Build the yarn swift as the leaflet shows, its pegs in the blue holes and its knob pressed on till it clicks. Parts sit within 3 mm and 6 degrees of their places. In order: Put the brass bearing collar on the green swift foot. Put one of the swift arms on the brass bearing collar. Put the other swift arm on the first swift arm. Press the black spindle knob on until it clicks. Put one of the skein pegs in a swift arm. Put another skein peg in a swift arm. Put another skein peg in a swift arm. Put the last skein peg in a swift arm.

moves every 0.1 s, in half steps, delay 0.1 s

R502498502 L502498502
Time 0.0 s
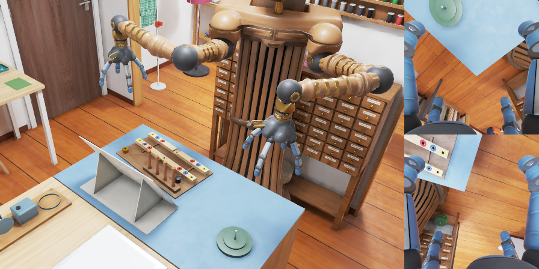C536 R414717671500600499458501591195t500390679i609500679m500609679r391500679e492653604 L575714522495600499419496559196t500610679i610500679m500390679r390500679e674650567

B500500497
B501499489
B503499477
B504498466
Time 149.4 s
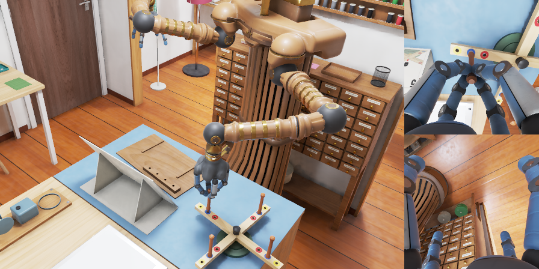C536 R431717806499600500534501594195t500390679i609500679m500609679r391500679e438653704 L520754515500600500598500519006t500513678i513501678m500487678r487500678e623671528

L500500502
L500502502
L500502502
L500504502t501490494i489501494m498513493
L500506502
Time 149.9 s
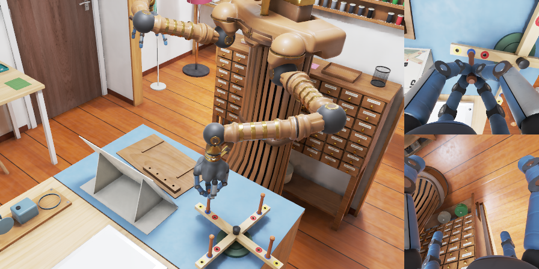C536 R431717806499600500534501594195t500390679i609500679m500609679r391500679e438653704 L520755515500600500598500519006t500513678i513501678m500487678r487500678e623671528

L500506502
L502508502
L502510502
L502508502e494502498
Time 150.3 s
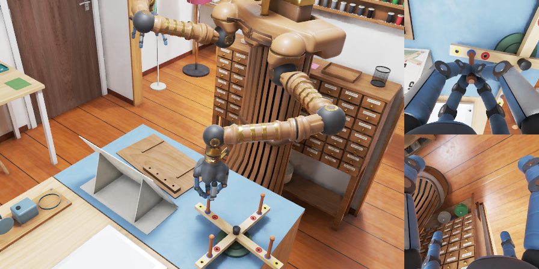C536 R431717806499600500534501594195t500390679i609500679m500609679r391500679e438653704 L520758515500600500598500519006t500513678i513501678m500487679r487500678e623673528

L500506502e492498499
hold
hold
hold
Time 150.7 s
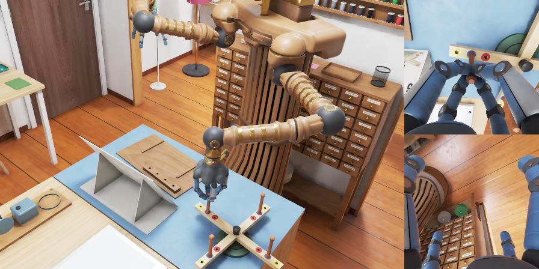C536 R431717806499600500534501594195t500390679i609500679m500609679r391500679e438653704 L520759515500600500598500519006t500513678i513501678m500487679r487500678e622672528

L502498502
Lt501492496i492501496m499510495r511500494
Lt500497498i497500498m500504498r504500498
Lt500501500i501500500m500499500r499500500
Lt500501500i501500500m500499500r499500500
Lt500502500i502500500m500498500r498500500
Lt500502499i502500499m500498499r498500499
Lt500506500i506500500m500493500r494500500
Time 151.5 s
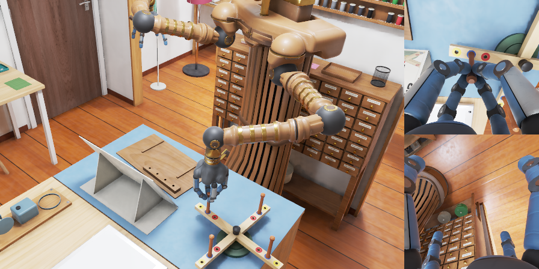C536 R431717806499600500534501594195t500390679i609500679m500609679r391500679e438653704 L520759515500600500598500519011t500515678i516501678m501485679r485500679e622672528

Lt500510500i511500501m500489500r489500500
Lt500509501
Li506499501
hold
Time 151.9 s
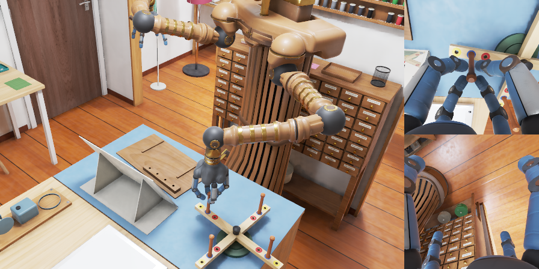C536 R431717806499600500534501594195t500390679i609500679m500609679r391500679e438653704 L520759515500600500598500519031t500525679i525501678m501475679r475500678e622672528

Lt500501500m499499500
hold
hold
L502474502t500506500i506500500m500494500r494500500
L500452506498498502500t500511500i512500500m500489500r489500500
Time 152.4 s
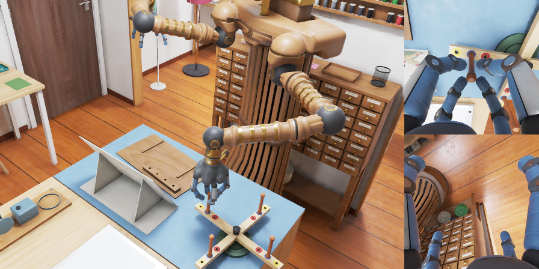C536 R431717806499600500534501594195t500390679i609500679m500609679r391500679e438653704 L520757515500600500598500519036t500528679i527500679m500473679r473500678e623671528

L495440516494496506500t500512500i513500500m500487500r487500500
L488440531491494511500e508468505
L479452546487492517500e515468507
L472468558483488521500e514484505
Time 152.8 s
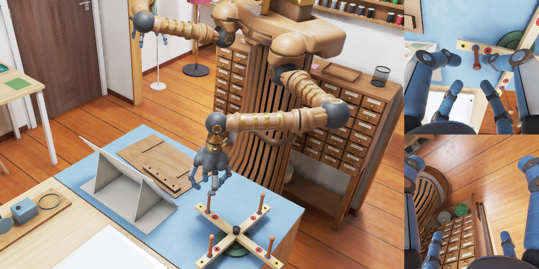C536 R431717806499600500534501594195t500390679i609500679m500609679r391500679e438653704 L517745520492599493597509523060t500540679i539500679m500461679r461500678e626665530

L470476564482488525500e512492505
L468478564482488525500e508498501
L470478564482488527500e502504500
L470480564482488527500e494502498
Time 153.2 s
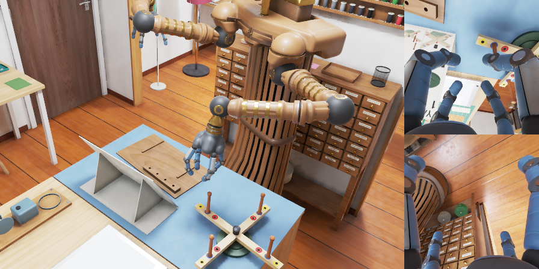C536 R431717806499600500534501594195t500390679i609500679m500609679r391500679e438653704 L509740533475594477590531530060t500540679i540500679m500460679r460500678e629663530

L470480562484488527500
L470480560486490527500
L477484550488492523500
L484490535491494517500
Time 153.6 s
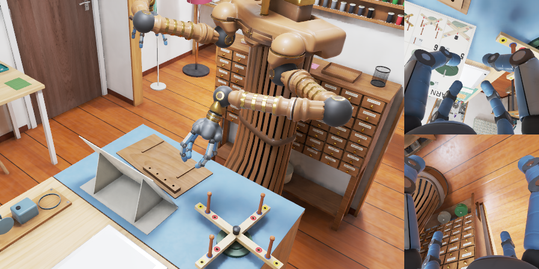C536 R431717807499600500534501594195t500390679i609500679m500609679r391500679e438653704 L502736545461585465580551532060t500540679i540500679m500460679r460500678e626665529

L493494519495498508500
L499498508
hold
hold
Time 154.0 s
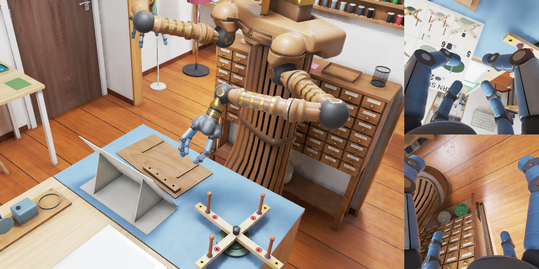C536 R431717806499600500534501594195t500390679i609500679m500609679r391500679e438653704 L501735548458582462578554532060t500540679i540500679m500460679r460500678e624667529

hold
hold
hold
hold
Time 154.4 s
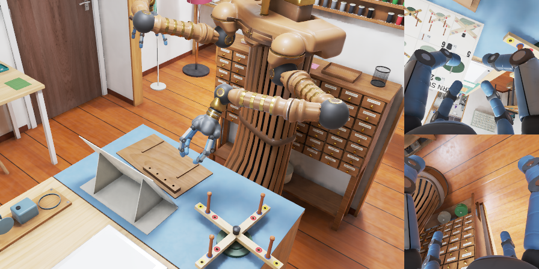C536 R431717807499600500534501594195t500390679i609500679m500609679r391500679e438653704 L501735547458582462578554532060t500540679i540500679m500460679r460500678e624667529

hold
hold
hold
hold
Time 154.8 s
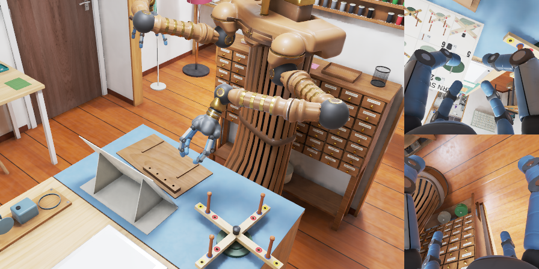C536 R431717807499600500534501594195t500390679i609500679m500609679r391500679e438653704 L501735547458582462578554532060t500540679i540500679m500460679r460500678e624667529

done
